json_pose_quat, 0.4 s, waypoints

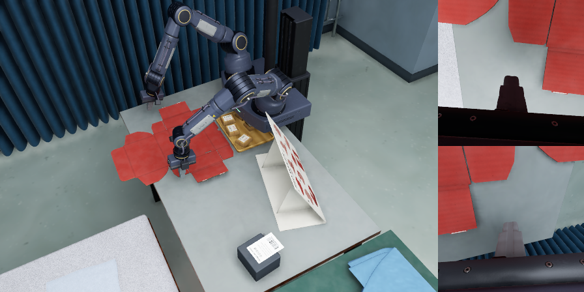R 554 -219 852, 24 -27 -93, 97 5 23, 0. L 570 279 848, 12 0 -99, -99 2 -12, 0. Base. Camera 827 1350 2132, -26 -64 -72, -90 43 -6
{"right": {"position": [0.554, -0.219, 0.852], "rotation": [0.181, 0.689, 0.701, -0.013], "gripper": 0.000}, "left": {"position": [0.570, 0.279, 0.848], "rotation": [0.041, -0.699, 0.713, -0.042], "gripper": 0.000}, "base": [0.000, 0.000, 0.000]}

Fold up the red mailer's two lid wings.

{"right": {"position": [0.649, -0.180, 0.822], "rotation": [0.045, 0.695, 0.718, 0.009]}, "left": {"position": [0.660, 0.236, 0.820], "rotation": [0.025, -0.682, 0.730, -0.024]}}
